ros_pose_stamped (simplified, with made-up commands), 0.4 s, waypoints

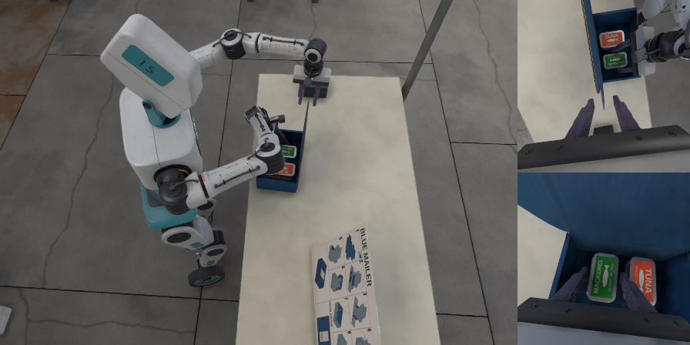R 482 37 844, 42 -19 -89, -41 -91 0, 76. L 592 102 1063, -2 1 -100, -91 41 3, 45. Base. Camera 194 -774 2208, 10 47 -87, 96 -26 -3
right_pose: {position: {x: 0.4817, y: 0.0366, z: 0.8442}, orientation: {x: 0.951, y: -0.202, z: 0.230, w: 0.049}}
right_gripper: {position: 0.0765}
left_pose: {position: {x: 0.5916, y: 0.1017, z: 1.0630}, orientation: {x: 0.545, y: -0.839, z: -0.011, w: 0.007}}
left_gripper: {position: 0.0451}
base: {forward: 0.0000, left: 0.0000, turn_left: 0.000}

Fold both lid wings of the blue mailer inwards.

right_pose: {position: {x: 0.4713, y: 0.0179, z: 0.9198}, orientation: {x: 0.961, y: -0.165, z: 0.215, w: 0.056}}
right_gripper: {position: 0.0735}
left_pose: {position: {x: 0.5895, y: 0.0996, z: 1.0624}, orientation: {x: 0.545, y: -0.838, z: -0.006, w: 0.002}}
base: {forward: -0.0002, left: 0.0000, turn_left: 0.000}
